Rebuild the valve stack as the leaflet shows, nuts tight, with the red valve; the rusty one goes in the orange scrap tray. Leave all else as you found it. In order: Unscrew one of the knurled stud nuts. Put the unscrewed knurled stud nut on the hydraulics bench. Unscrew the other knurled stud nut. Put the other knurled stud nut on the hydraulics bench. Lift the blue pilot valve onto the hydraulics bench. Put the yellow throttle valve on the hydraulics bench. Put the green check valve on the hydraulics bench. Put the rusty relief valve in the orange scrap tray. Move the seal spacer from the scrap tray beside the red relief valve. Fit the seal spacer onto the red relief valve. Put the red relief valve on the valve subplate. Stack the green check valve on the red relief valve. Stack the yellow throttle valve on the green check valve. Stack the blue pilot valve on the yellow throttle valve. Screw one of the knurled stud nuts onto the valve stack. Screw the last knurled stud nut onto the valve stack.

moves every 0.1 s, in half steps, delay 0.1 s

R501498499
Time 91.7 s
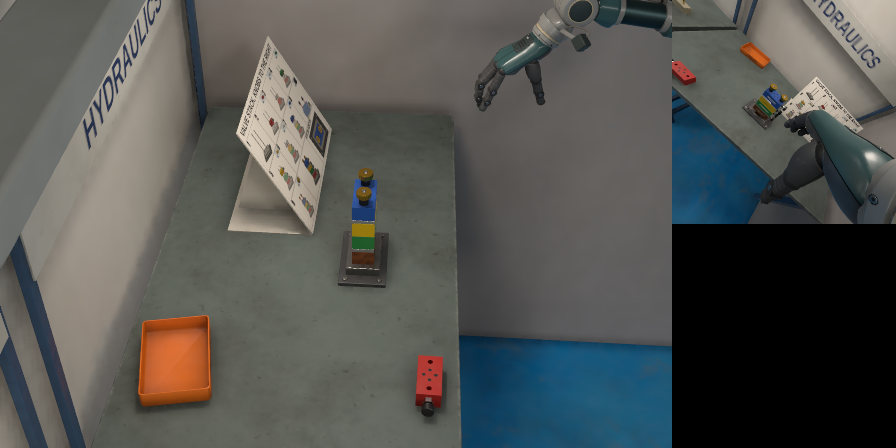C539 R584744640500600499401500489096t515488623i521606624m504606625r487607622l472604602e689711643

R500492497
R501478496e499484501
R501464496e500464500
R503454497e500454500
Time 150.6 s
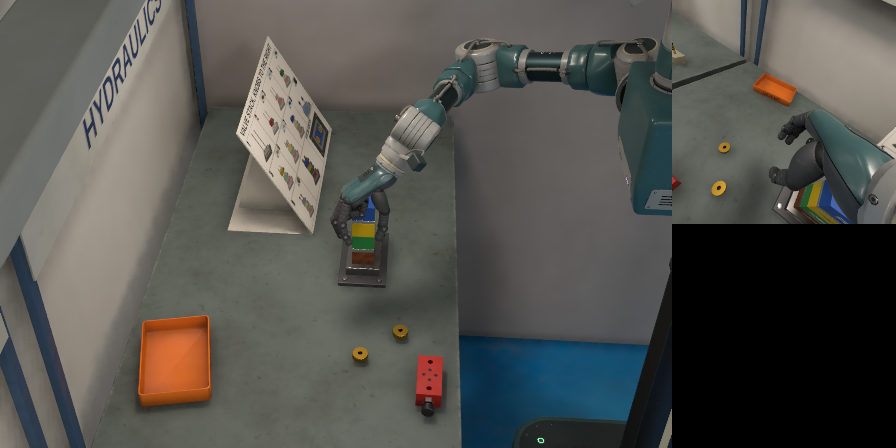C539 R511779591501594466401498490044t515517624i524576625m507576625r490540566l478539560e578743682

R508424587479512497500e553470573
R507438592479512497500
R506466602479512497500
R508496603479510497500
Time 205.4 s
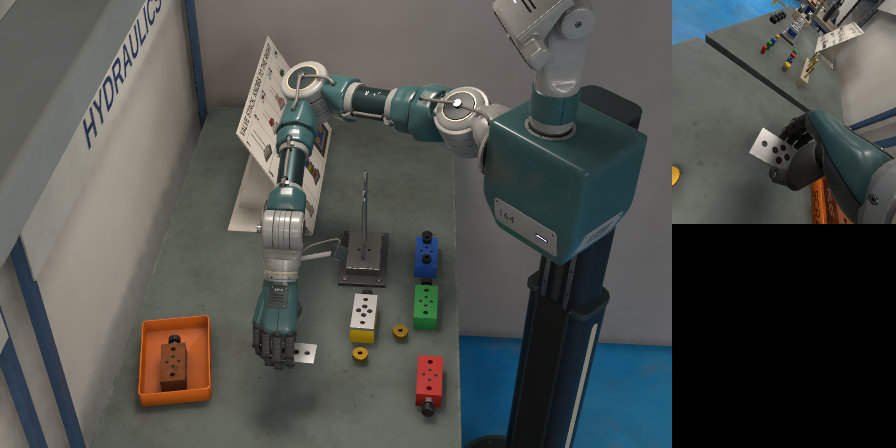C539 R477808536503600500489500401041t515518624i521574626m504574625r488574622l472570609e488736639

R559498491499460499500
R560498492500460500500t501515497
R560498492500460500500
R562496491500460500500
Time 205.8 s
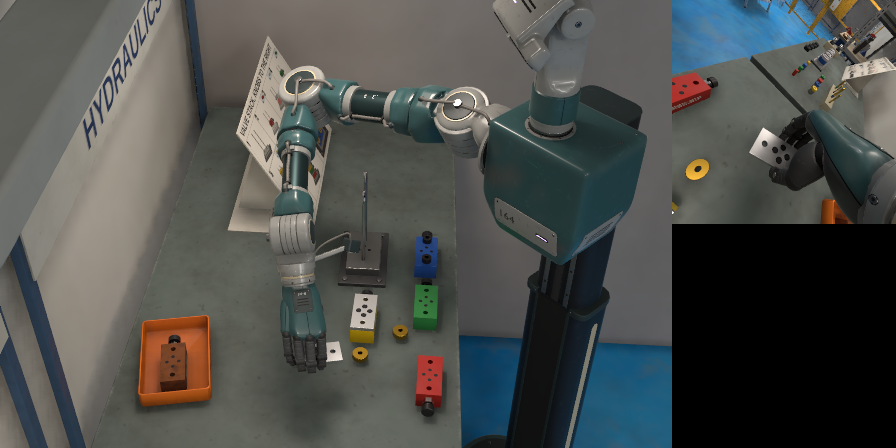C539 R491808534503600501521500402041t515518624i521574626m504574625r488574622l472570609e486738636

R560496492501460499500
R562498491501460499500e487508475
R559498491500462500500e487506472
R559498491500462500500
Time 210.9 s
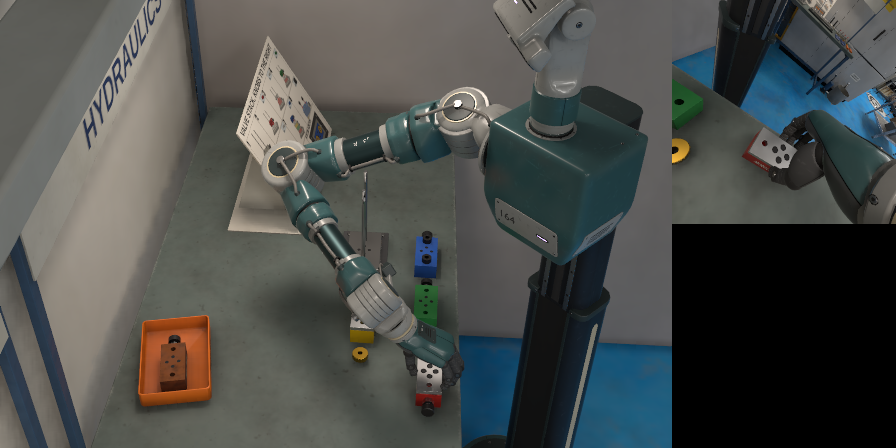C539 R540821535500600504600500492041t515518625i520574625m505574625r488574622l472570609e479756602

hold
Rt500508499i500496500m500497500r500499500
Rt500499500i500499500m500499500r500499500
R503498500i500501500m500501500r500501500l500501500
Rt500499500i500502500m500502500r500502500l500502500
Rt500499500i500503500m500503500r500503500l500503500
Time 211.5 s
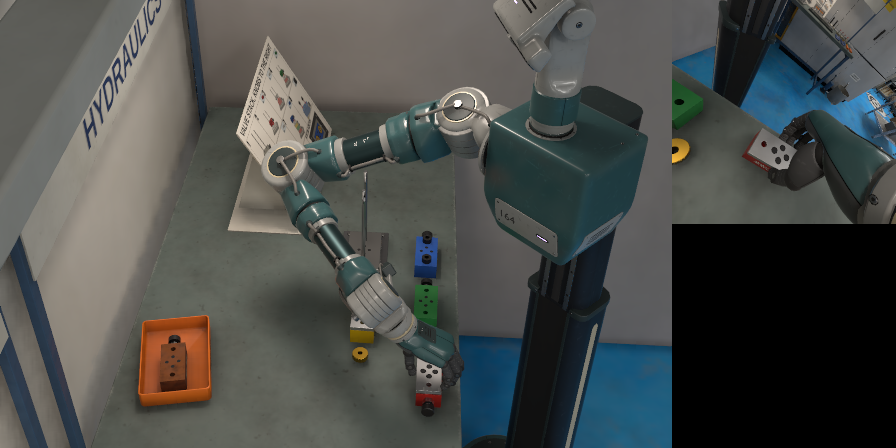C539 R540820535500600504600500492045t515515625i521576626m505575626r488575622l473571609e479756602

R503500500503500500500t500498500i500503500m500503500r500503500l500504500
R503502497511500499500t500493500i500508500m500508500r500508500l500513500
R501506496521500500500t500491500i500510500m500510500r500511500l500516500e496498462
R501510493531500498500
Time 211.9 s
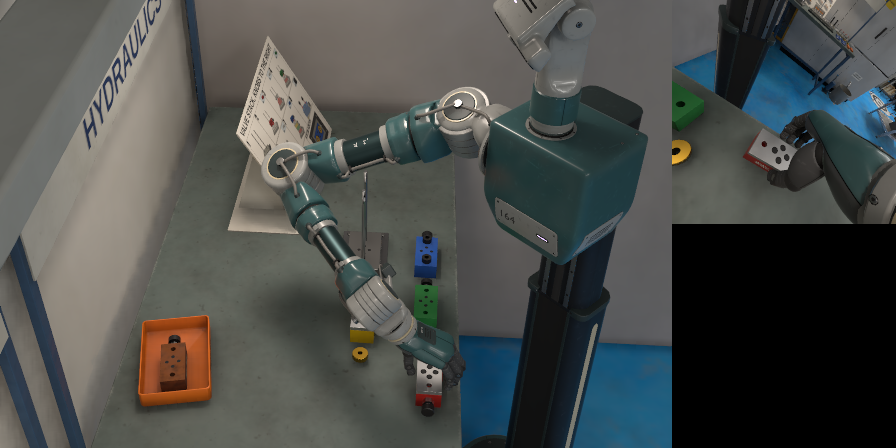C539 R540821535501599511600500492059t515509625i521584626m504583626r488583622l472584610e479756598

R501512493537498498500
R502512491538498496500l500501500
R502512491538498496500
R501512493538500499500
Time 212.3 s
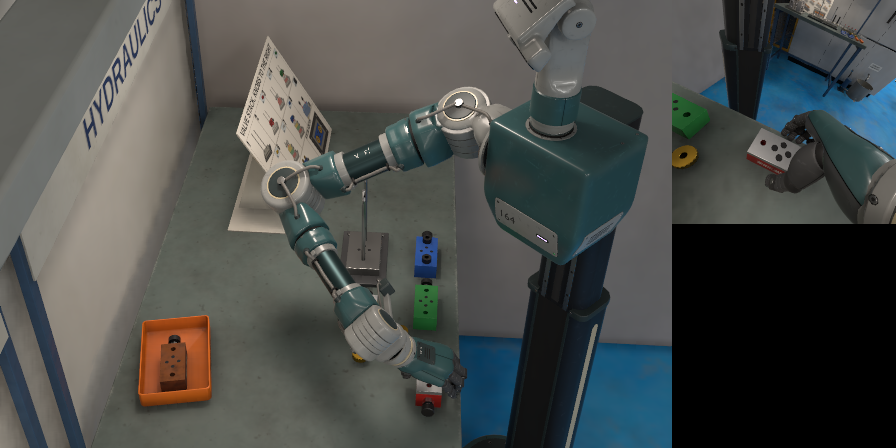C539 R540823534503594534600500493067t515506625i521587626m504587626r488588622l472590609e479758588

R502512494537500498500
R501510496530500500500t500501500
R503506497521500497500
R501502499511500499500
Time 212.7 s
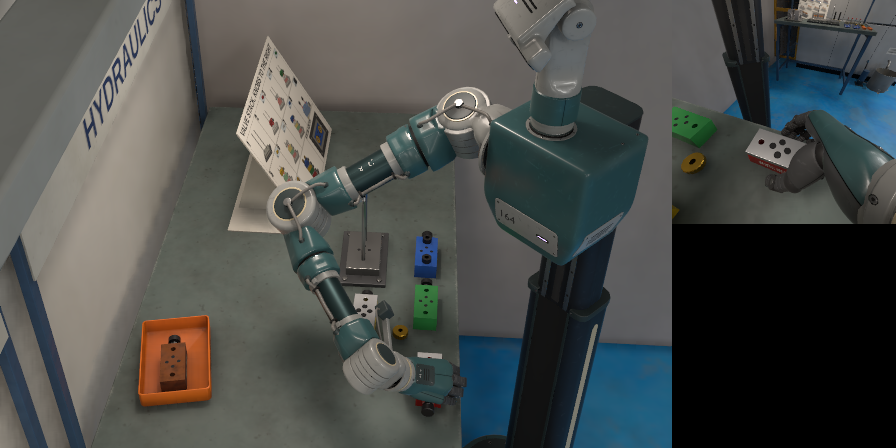C539 R540825534504583556600500493066t515506625i521587626m504587626r488588622l472590609e483761576

hold
R503500500
hold
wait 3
R506502500500498500500t500503500i500496500m500495500r500495500l500496500
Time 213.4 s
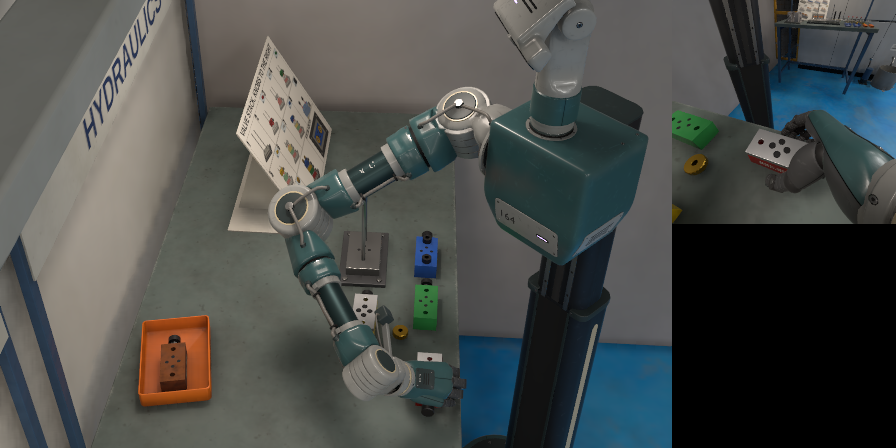C539 R540825534504582557600500493066t515506625i521587626m504587626r488588622l472590609e483761576

R506504500500496500500
Ri500496500m500495500r500495500l500496500
Rt499503500i500496500m500495500r500495500l500496500
Ri500495500m500494500r500495500l500495500
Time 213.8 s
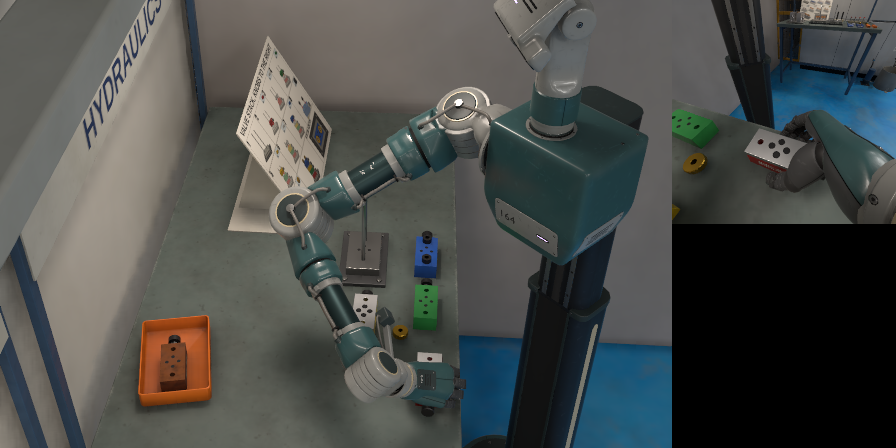C539 R540825534503582557600500495057t515509625i521582626m505581626r488582622l473584609e483762575

Rt500503500i500495500m499494500r500495500
Rt500503500i500495500m499494500r500495500l500496500
Rt500504500i500495500m500494500r500495500l500496500
Rt500504500i500495500m500499500r499495500l500496500
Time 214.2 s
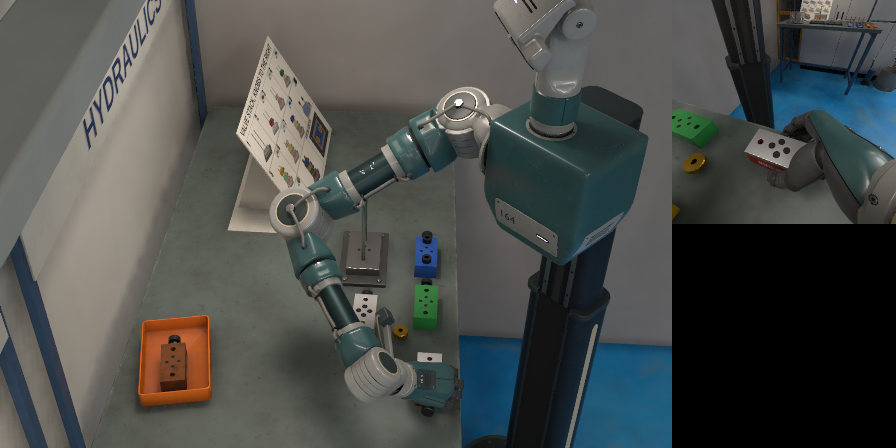C539 R540825534503582557600500495047t515513625i521576626m504575626r488575622l473578609e483762575

Rt500505500i500499500m500499499r499495500l500496500
Rt500505500r500495500l500496500
R501496499t500501499i500498499m500498499r500495500l500495500
R501486499t501518497i500488498m500494499r500497499l500496500
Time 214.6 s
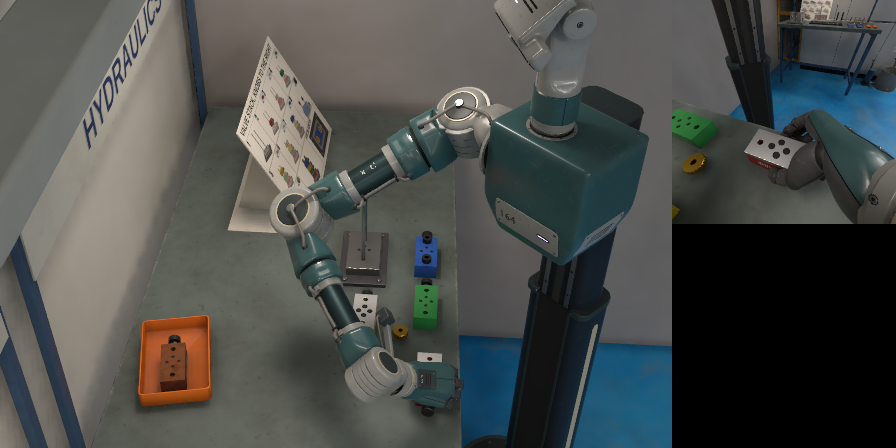C539 R540825534503582557600500495044t515516625i521576626m504575626r488573622l473573609e483762575

R501470499t503535490i500480495m501489497r500494498
R500448497t505546482i500475492m501486495r501492498e485470502
R497428495500502500500i500476493m501487496r501493498
R487426488499514501500t507547481i499474492m500485495l500497500
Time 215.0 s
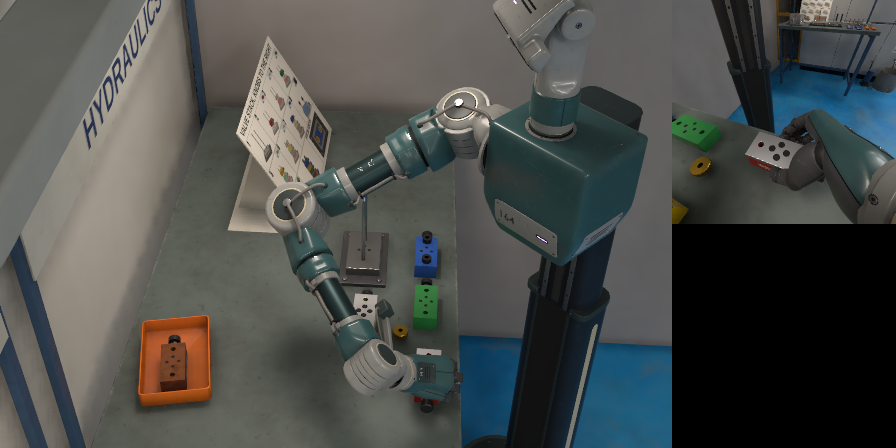C539 R539819533503582557600500495040t514518624i521573625m504572625r487571622l473571609e482760575

R478442483500526500500
R466456478501536501500t506546481i500473492
R457462476501540501500l500497499
R456460474500542500500
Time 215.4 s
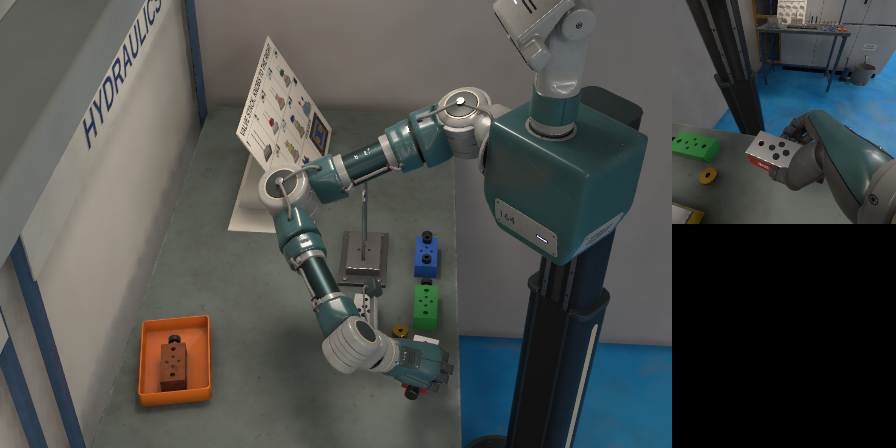C539 R533808529516582555596500472040t515518625i521573625m503572625r488571621l472569609e478752583

R457462476500540500500
R459462474500540500500
R459462474500540500500e491476537
R456460474500540500500e492476539
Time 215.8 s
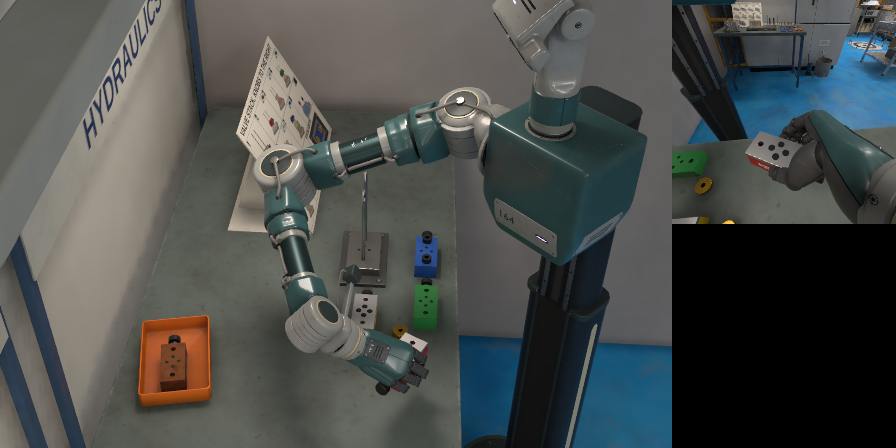C539 R525802525530582549586500449040t515518625i521573626m503572625r488571621l472569609e476750589

R457460476501540501500e494476537
R457462476501542501500e495476536
R459462477500540500500
R456460477499540501500
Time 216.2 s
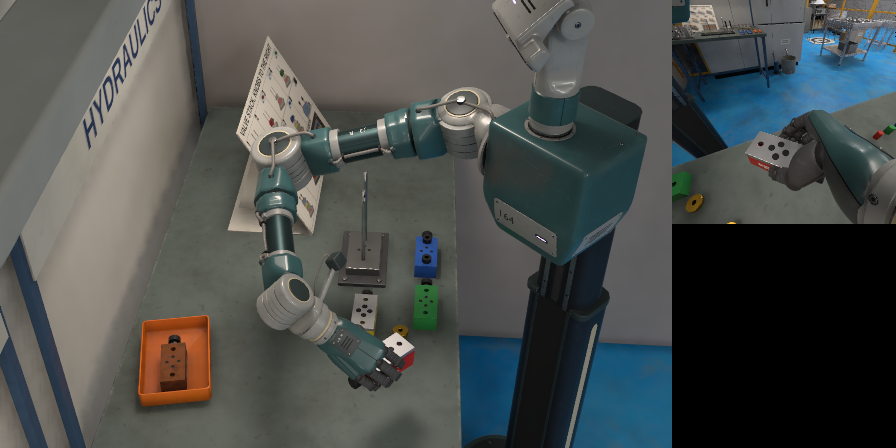C539 R517795520542582539568500426040t516518625i521573626m503572625r488571621l472568609e475745597

R457460476499540501500
R459460477500540500500
R460462478500540500500
R459460477501542501500
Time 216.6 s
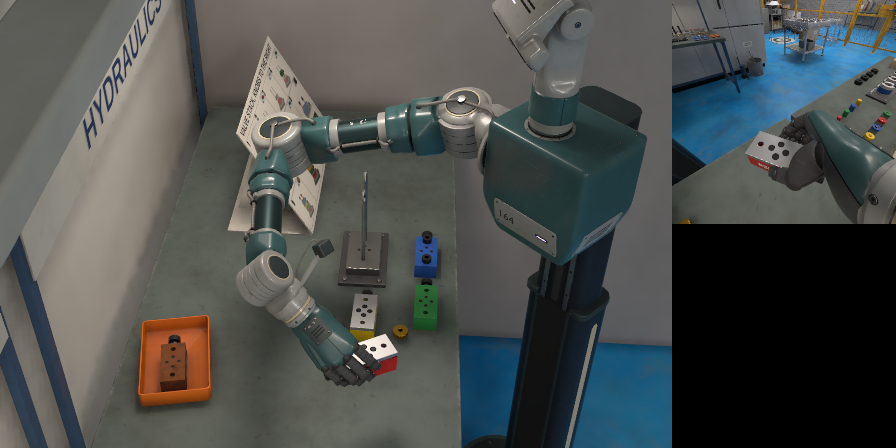C539 R508788515552582525544500410040t516518625i521573626m503572625r488571621l472568609e475742604

R459460477501540501500
R459458477500540500500e500476524
R460460478499540501500e502478525
R460460478499540501500e501476523
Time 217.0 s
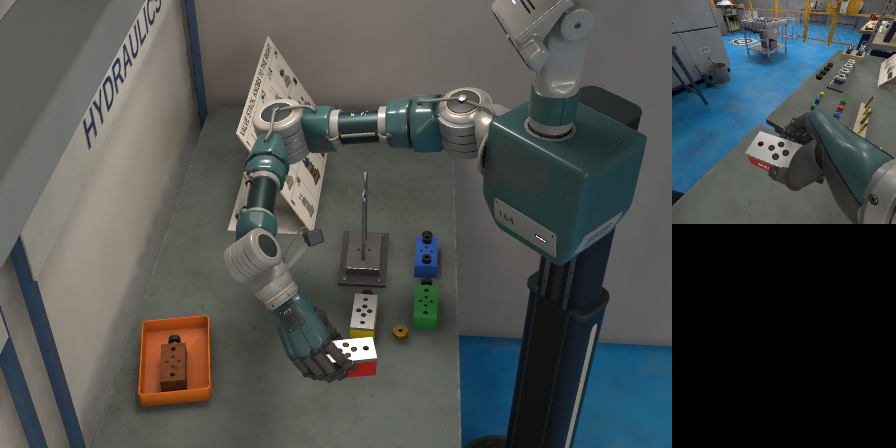C539 R499781509557582510517500401040t516518625i521573626m503572625r488570621l472568609e475738609

R460460478500540500500e501476520
R460460478500542500500t504547481m501486496r500495499l501498500
R460462478501542501500
R460460478500540503500
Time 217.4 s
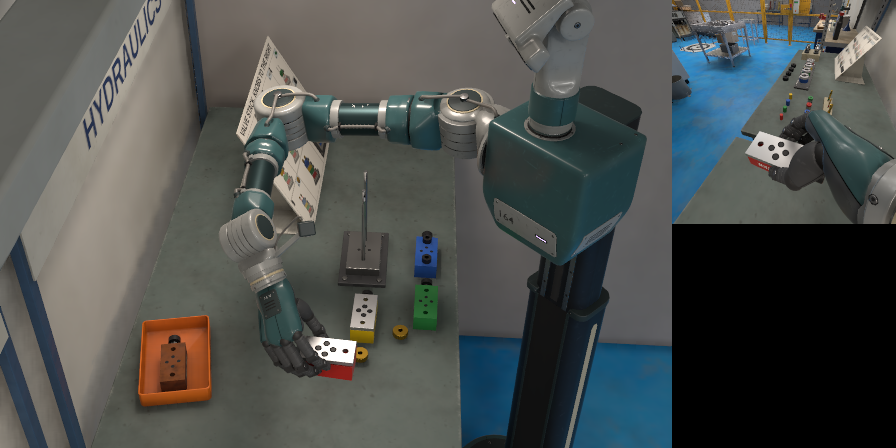C539 R490774504557582493488500401040t515518625i521573626m504572626r487571621l473569609e476733614

R460458478499540501500
R462460480500540500500
R463460478500540500500
R463460478500542500500
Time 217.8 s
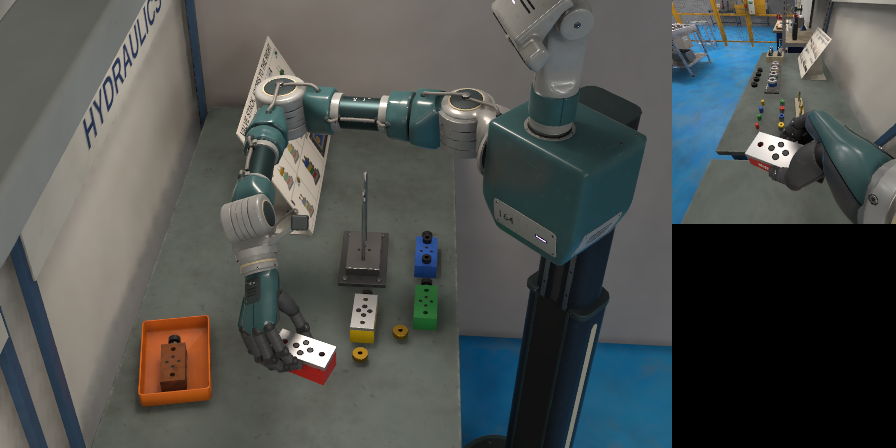C539 R481767499552582476457500409040t515518625i522573626m504572626r487571621l473569609e476728616

R463458478500542500500e497468495
R465460480500540500500
R466460478500538500500
R473468482500532500500t502542481i498486495m502480492r501492498l501497500
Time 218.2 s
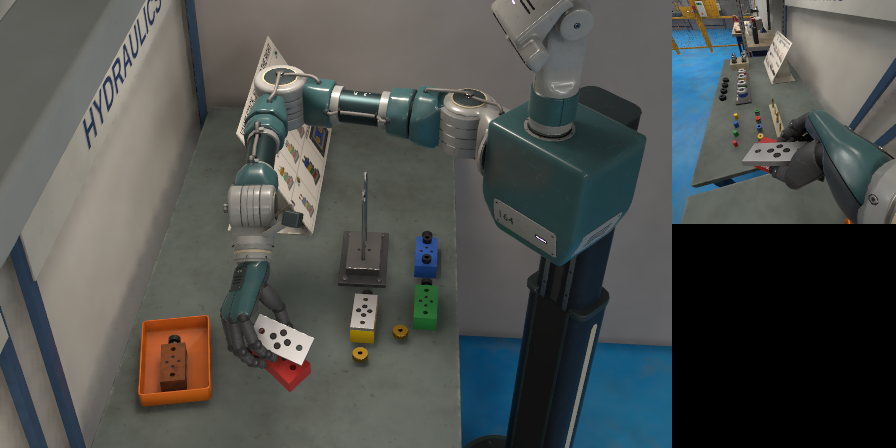C539 R473760494544582463436500423027t518524624i521556621m502577627r487572622l473569609e475723615

R482476487500522500500t500539482i499503501m503475490r502489497l501496500
R494484495500512500500
R500490500
Rt499538483i500503502l502495499
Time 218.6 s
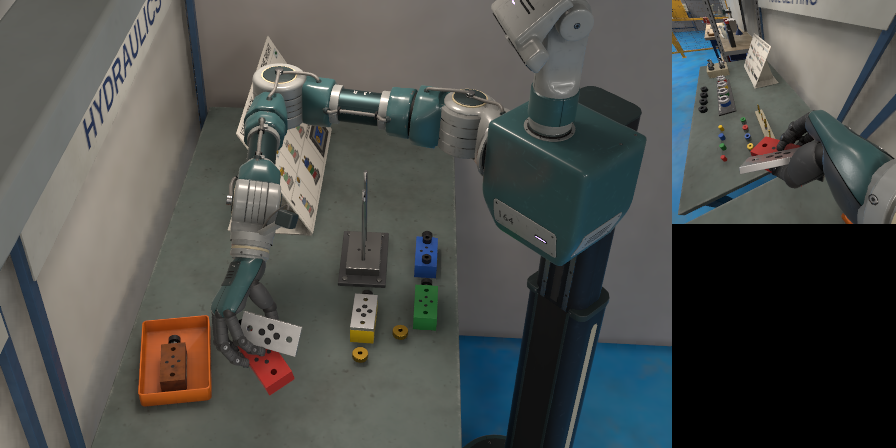C539 R469757492539582458426501432026t518525624i521554620m502577627r486573622l472569609e475721613

hold
hold
Rt498538482i500504502
R504492501
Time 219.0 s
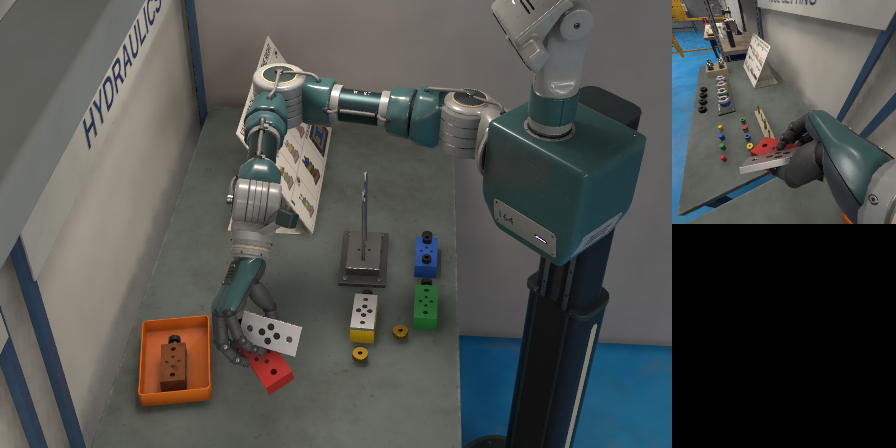C539 R469757492539582458426500432026t518525624i521555621m502577627r487572622l473569609e475721613

hold
Rt497538482m503474489
hold
hold
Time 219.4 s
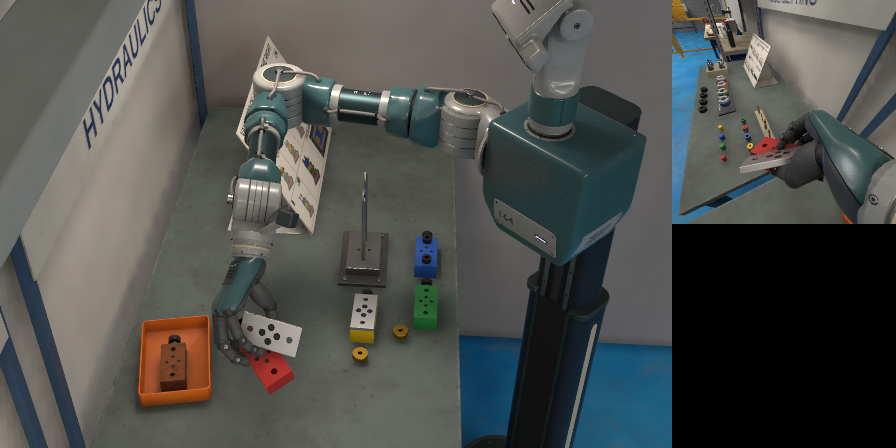C539 R469757492539582458426500432027t518525624i521556621m502577627r487572622l473569609e475721613

Rt496538482
B499500499
B498500497
R504492501t495539482i499503501l502496499 B496500494
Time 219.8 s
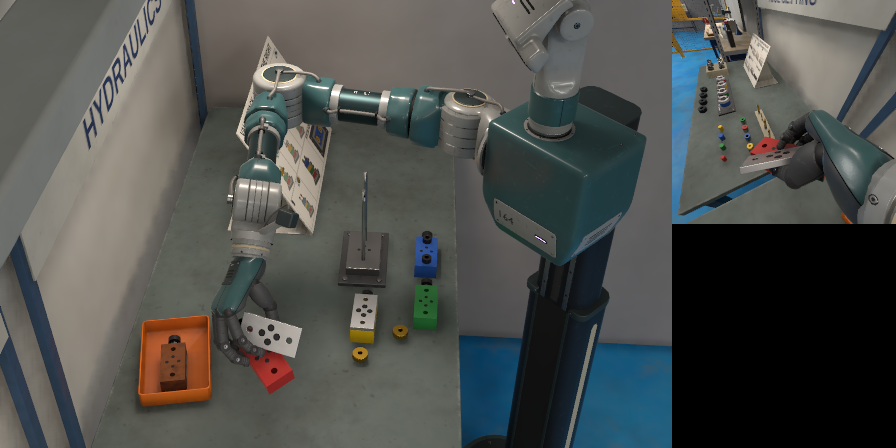C539 R469757492539582458426501433027t517524624i521556622m502576627r487572622l472569609e475721614

B495500491
B493500489
B492500487
Rt496539483i500502501l502496500 B491500485
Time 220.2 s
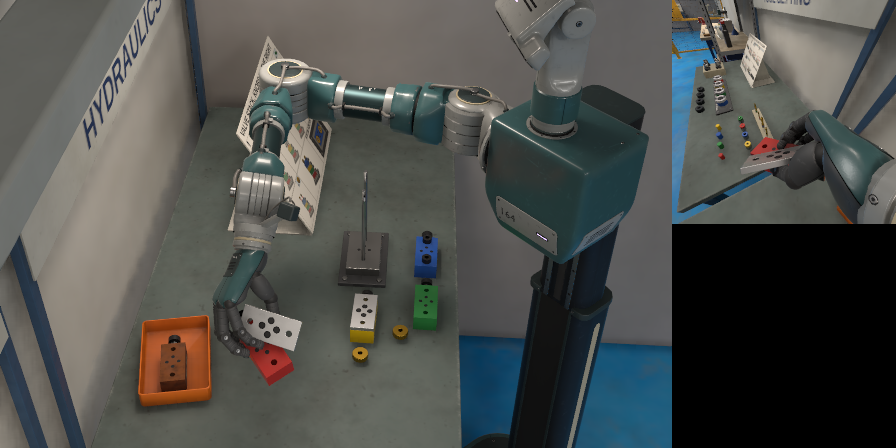C539 R469757498538582457424500435028t516524624i520558622m502576627r487573622l473570609e479721619

B490499483
B490499482
B489500482
B489500482
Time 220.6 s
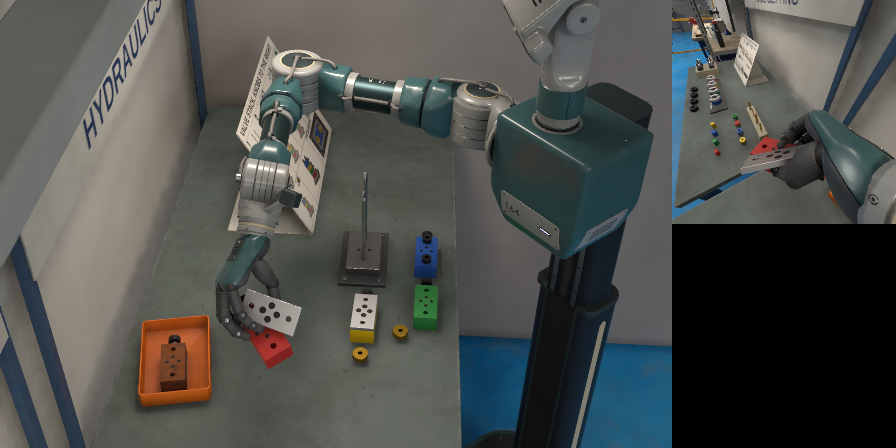C539 R469757506536582455421500438029t516524624i520558622m502576627r487573622l473570609e483721625

B489500483
Rt495539483m503474489r502489497l502496499 B490500484
B491500485
B492500486
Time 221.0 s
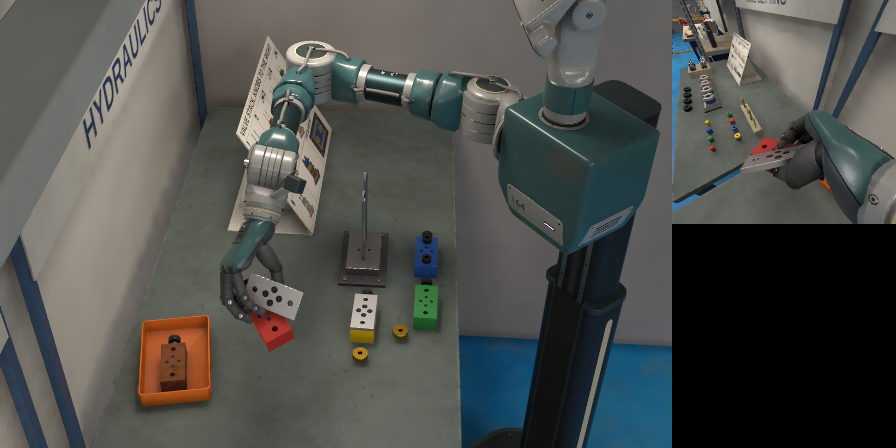C539 R470757516533582453418500442029t515523624i520558623m504576627r487573622l473571609e490721635

B493500487
Rt497540482m502475489l501496500 B494500489
B495499492
B497499495
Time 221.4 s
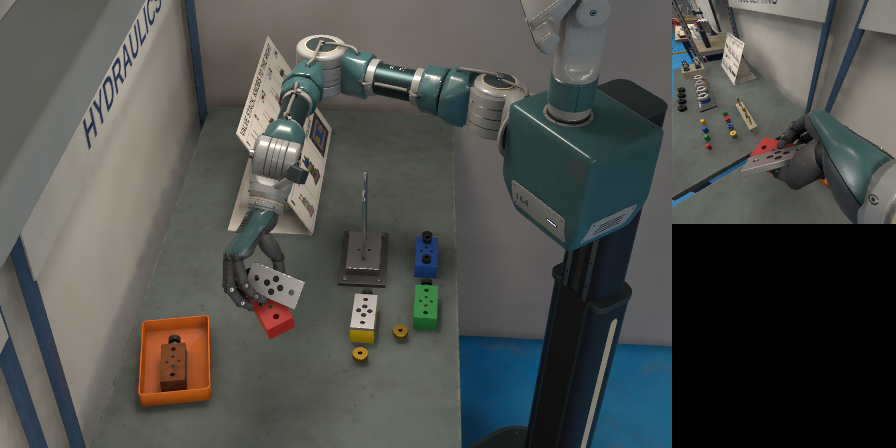C539 R470757521532582452417500445030t514522624i520558623m505576627r487573622l473571609e494721639

hold
R503494500501500501500 B499500498
Rt500542482m500477490r501490497l500496500 B498500497
B496500494
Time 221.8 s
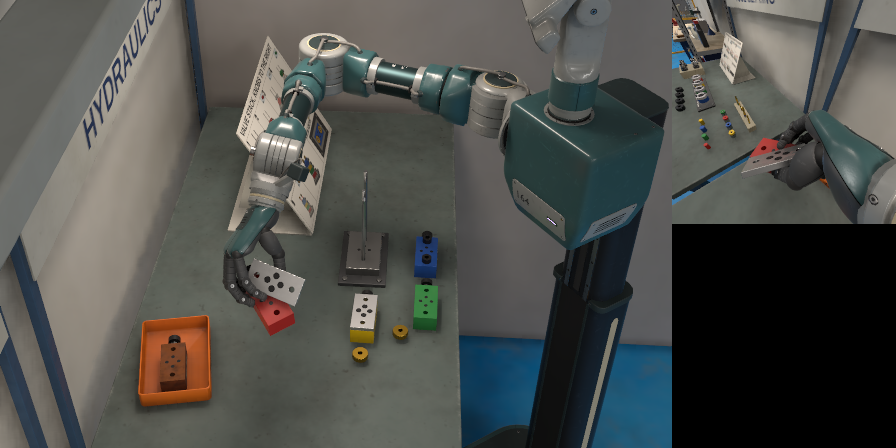C539 R469758522531582452416501446030t513522624i520558623m505576626r488573622l473572609e495721641

B495500492
B493500489
B492500487
B491500485
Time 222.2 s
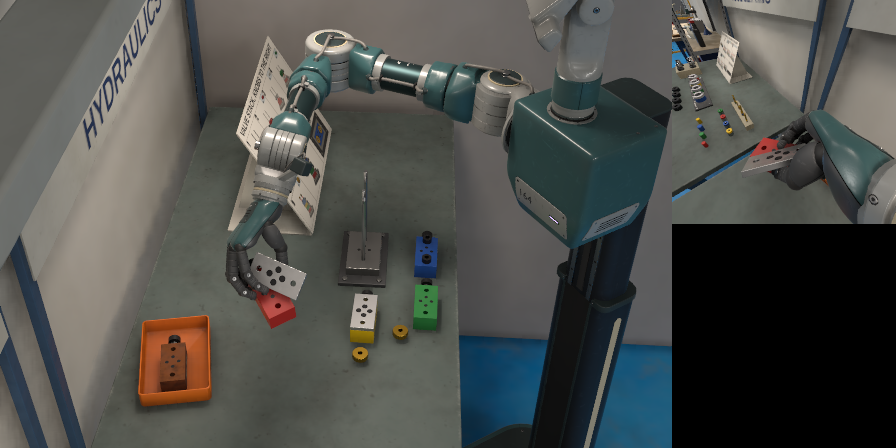C539 R470757527530582452415500448030t513522624i520559623m505576626r487574621l473572609e498721644

B490500483
Rt501541483m500476490l501495499 B489500482
B489500482
R504492501 B489500482
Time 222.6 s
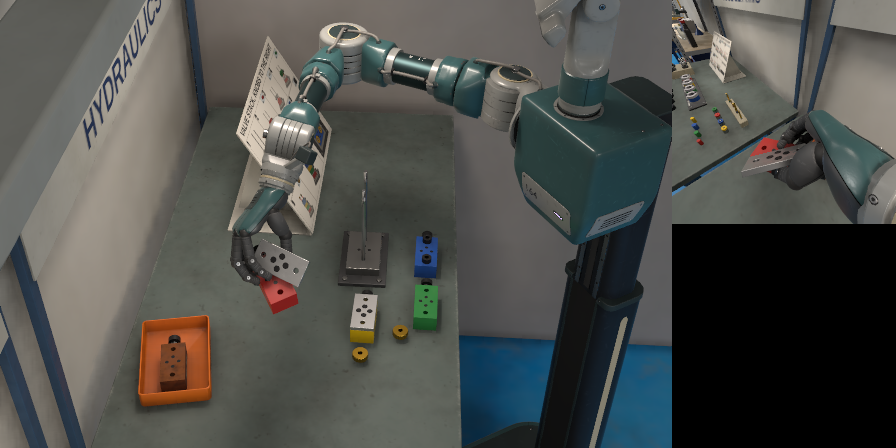C539 R472757537527582450412500452031t513522624i520559623m503576626r487573621l472571609e507721653

Ri500488495m502478492r501493499l500498500 B490500483
B490500484
Rt501541483i500494498m502477491r501492498l500497500 B491499485
Rt502541483i500505502r501491498 B492499486
